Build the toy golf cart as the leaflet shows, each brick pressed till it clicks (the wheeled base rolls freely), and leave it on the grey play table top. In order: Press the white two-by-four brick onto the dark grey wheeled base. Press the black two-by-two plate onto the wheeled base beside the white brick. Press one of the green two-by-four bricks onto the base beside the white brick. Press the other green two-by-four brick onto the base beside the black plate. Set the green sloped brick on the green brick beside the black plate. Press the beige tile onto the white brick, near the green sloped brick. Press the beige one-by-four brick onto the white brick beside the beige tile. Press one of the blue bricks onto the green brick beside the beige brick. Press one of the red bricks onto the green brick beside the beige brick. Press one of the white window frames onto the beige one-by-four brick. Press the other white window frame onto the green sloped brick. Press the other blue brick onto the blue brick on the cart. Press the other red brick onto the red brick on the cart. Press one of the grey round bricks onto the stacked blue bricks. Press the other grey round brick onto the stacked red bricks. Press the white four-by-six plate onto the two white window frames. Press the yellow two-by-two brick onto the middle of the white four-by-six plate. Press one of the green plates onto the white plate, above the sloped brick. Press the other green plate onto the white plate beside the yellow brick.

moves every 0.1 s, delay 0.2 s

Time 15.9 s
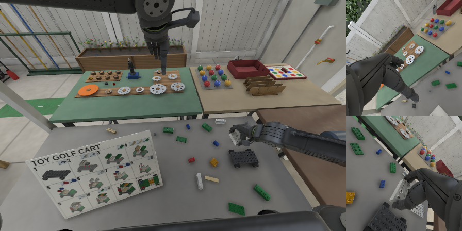C549 R580633326500600499485501599057t514505605i520575605m506575605r491536547l482535543e629555252 L492544346500600500508500400081t513510603i518411604m503410605r489410602l476412586e430494281 E496549

R522532477500505500500
R516524483500504500500
R509514489
hold
hold
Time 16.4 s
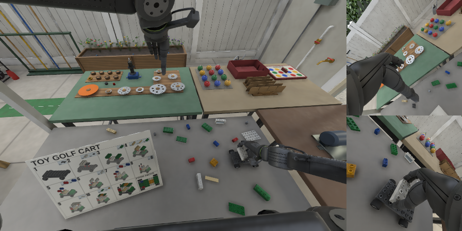C549 R591649316499600499492501600057t514505605i520575605m506575605r491536547l482535543e629555250 L492544346500600500508500400081t513510603i518411604m503410605r489410602l476412586e430494281 E496549

hold
R499503501499501499500
R499506503
R499507503t501538491
R500505502
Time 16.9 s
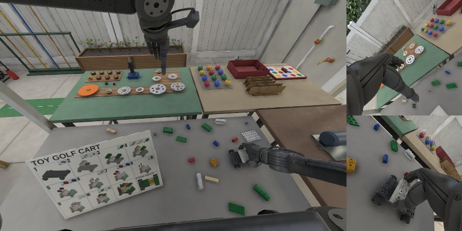C549 R591651316500600498494502600057t514505605i520575605m506575605r491536547l482535543e629556251 L492544346500600500508500400081t513510603i518411604m503410605r489410602l476412586e430494281 E496549

R500504500
hold
R499502498
R499501498
hold
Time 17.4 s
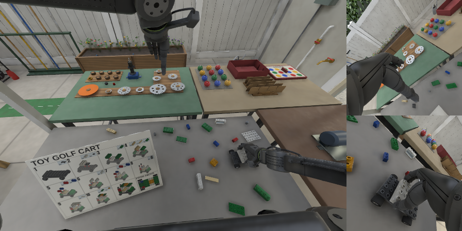C549 R592653316500600498494502600057t513505605i520575605m506575605r491536547l482535543e629557252 L492544346500600500508500400081t513510603i518411604m503410605r489410602l476412586e430494281 E496549

hold
R499502499499500500500
R499504499
R499505499
R500507499
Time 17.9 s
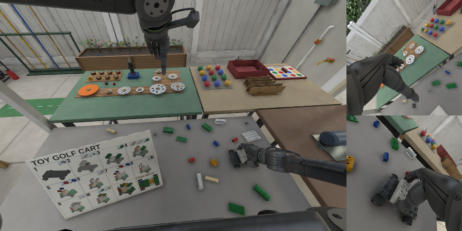C549 R592653316500600498494502600057t512505605i520575605m506575605r491536547l482535543e629558252 L492544346500600500508500400081t513510603i518411604m503410605r489410602l476412586e430494281 E496549

R500508499t504539491m499481497
R501510499 L500500500
hold
hold
R501509498
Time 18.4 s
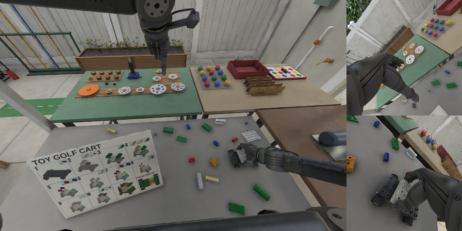C549 R592654317500600498494502600057t512504605i520574605m505574605r491536547l482535543e629558253 L493545346500600500508500400081t513510603i518411604m503410605r489410602l476412586e431495282 E496549

hold
hold
hold
R501503498
R501498498
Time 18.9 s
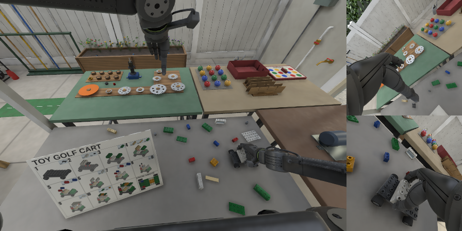C549 R592654317500600498494502600057t512504605i520574605m505574605r491536547l482535543e629558253 L493545346500600500508500400081t513510603i518411604m503410605r489410602l476412586e431495282 E496549

R501495498
R501494498
hold
Rt502540490
hold
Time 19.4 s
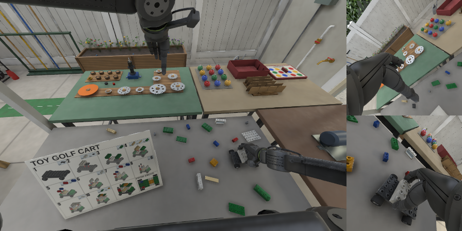C550 R592652316500600497494503600058t513504605i520574605m505574605r491536547l482535543e628557251 L492544346500600500508500400081t513510603i518411604m503410605r489410602l476412586e430494280 E496549

R499499500
hold
hold
R498500499501500498500
R498501500501501496500
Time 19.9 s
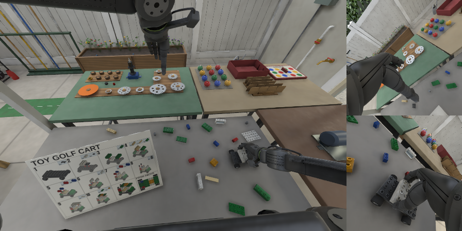C550 R592652316500600497494503600057t513505604i520574605m505575605r491536547l482535543e629557251 L492545346500600500508500400081t513510603i518411604m503410605r489410602l476412586e430494281 E496549

R498502500
hold
R499502499
R499502499
hold
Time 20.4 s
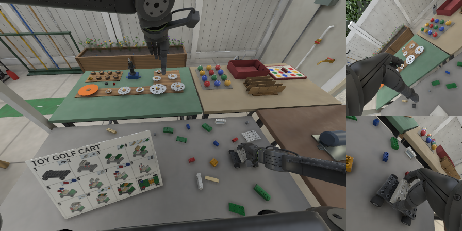C550 R591653317504600498495502600057t513505604i520574605m505575605r491536547l482535543e628558252 L492545346500600500508500400081t513510603i518411604m503410605r489410602l476412586e430494281 E496549

hold
hold
hold
hold
R500500498
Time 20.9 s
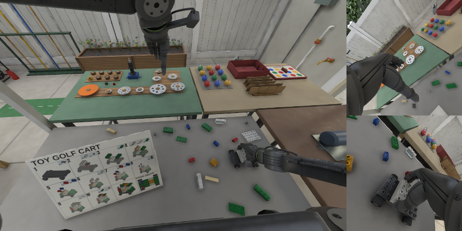C549 R591653317504600498495502600057t512505604i520574605m505575605r491536547l482535543e628558252 L492544346500600500508500400081t513510603i518411604m503410605r489410602l476412586e430494281 E496549

hold
hold
hold
R499500499
R499502499
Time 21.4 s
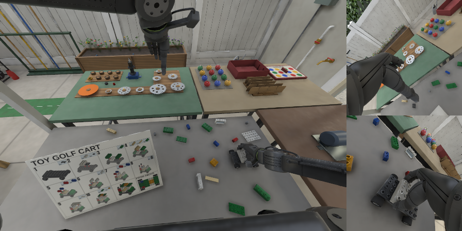C550 R591653316504600498495502600057t512505604i520575605m505575605r491536547l482535543e628558252 L492545346500600500508500400081t513510603i518411604m503410605r489410602l476412586e430494281 E496549

R499504499
R499505499
R499506499
R499508499500500500500
R500509499
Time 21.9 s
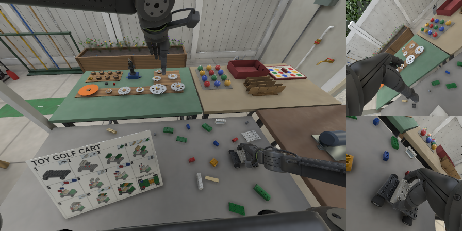C549 R592654317504600499495502600057t512505604i520574605m505575605r491536547l482535543e629559253 L493545346500600500508500400081t513510603i518411604m503410605r489410602l476412586e430495281 E496549

R500509499
hold
hold
hold
hold
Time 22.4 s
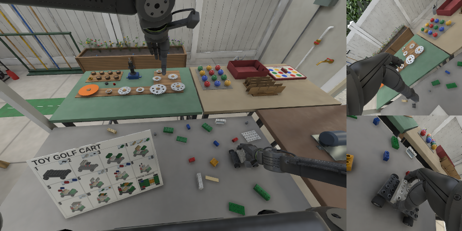C549 R592654317504600499495501600057t512504604i520574605m505574605r491536547l482535543e629559254 L493545346500600500508500400081t513510603i518411604m503410605r489410602l476412586e431495282 E496549

hold
hold
R500508499
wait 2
R501508499
hold
R501509499
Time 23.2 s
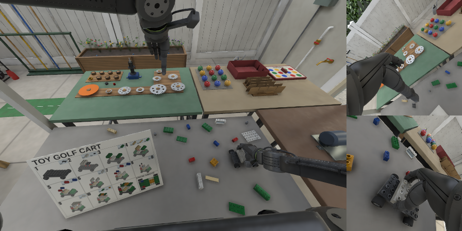C549 R592654318504600499495501600057t512504604i520574605m505574605r491536547l482535543e629559254 L493545346500600500508500400081t513510603i518411604m503410605r489410602l476412586e431495282 E496549

R501511499
R500512499
hold
R501506499
R501501499
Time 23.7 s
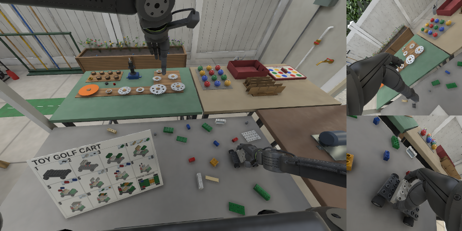C549 R592655318504600499495501600057t512504604i520574605m505574605r491536547l482535543e629560254 L493544346500600500508500400081t513510603i518411604m503410605r489410602l476412586e431495282 E496549

R501498499t501521498i499490500m500490499
Rt499500500i500499500m500499500
Rt500499500i500501500m500501500
R499499498t500499500i500502500m500501500
Rt500499500i500502500m500502500
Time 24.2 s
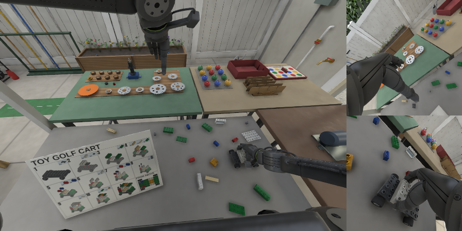C550 R591654317504600499495501600060t512502604i520575605m505575605r491536547l482535543e628559253 L492544346500600500508500400081t513510603i518411604m503410605r489410602l476412586e430494281 E496549

Rt500498500i500502500m500502500
Rt500492499i500507500m500508500r500498502l500499503
Rt501492500i500509500m500510500r500497503
Rt501495500i500506500m500507500r500499505l501498505
Rt501500500i500501500m500501500r500500503l500500503
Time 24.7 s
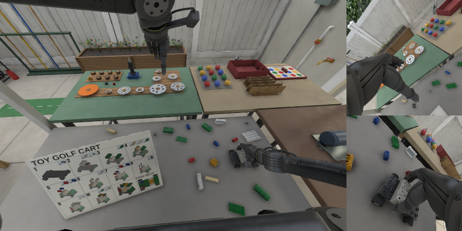C549 R591654316504600498495502600077t512495604i520584605m505584605r491534549l481534545e628559253 L492544346500600500508500400081t513510603i518411604m503410605r489410602l476412586e430494281 E496549

R499494499t500502500i500498500m500498500r500500502l500500502
R499486499r500500502l500500501
R499479499t500507500i500495500m500495500r500500503l501499502
R499476499i500494500m500495500r500500503l501499502
R499480500t500507500i500495500m500495500
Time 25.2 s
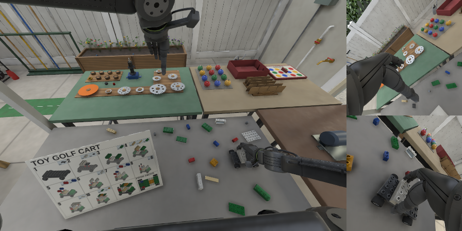C550 R591652316504600498495502600076t513495604i520583605m505584605r491534553l482533548e629557251 L492544346500600500508500400081t513510603i518411604m503410605r489410602l476412586e430494281 E496549

Rt500507500i500495500m500495500
Rt500507500i500495500m500495500
R499498499t500507500i500495500m500495500
Rt500506500i500495500m500495500
Rt500505500i500495500m500495500
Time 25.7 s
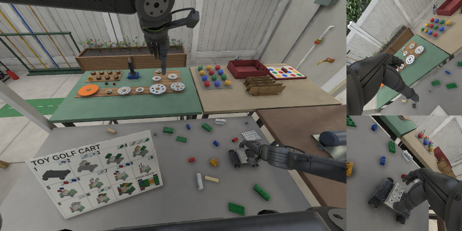C549 R591646317504600498495502600056t513507604i520574605m505576605r491534555l482533550e629554249 L492544346500600500508500400081t513510603i518411604m503410605r489410602l476412586e430494281 E496549

Rt500504500i500495500m500495500
Rt500504500i500495500m500495500
Rt500504500i500495500m500495500
Rt500502500
Rt500497501i499504501m500492497
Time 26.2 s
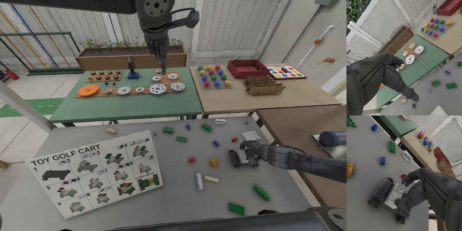C549 R591646317504600499495502600039t513515604i520566605m505567605r491534555l482533550e629554249 L492544346500600500508500400081t513510603i518411604m503410605r489410602l476412586e430494281 E496549

Rt500487501i497511501m499479486
Rt500483501i495520500m500473469
Rt500482499i495518498m501481465
Rt500487498i496512497m501493477
Rt500491498m500498491
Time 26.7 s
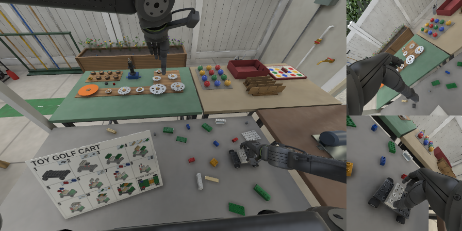C549 R591646317504600498495502600047t513501606i516582606m504540582r491534555l482533550e629554249 L492545346500600500508500400081t513510603i518411604m503410605r489410602l476412586e430494281 E496549

Rm500499495
hold
hold
R500488499500493500500t500504501i499495501
R499477498500485500500t500508500i499490495
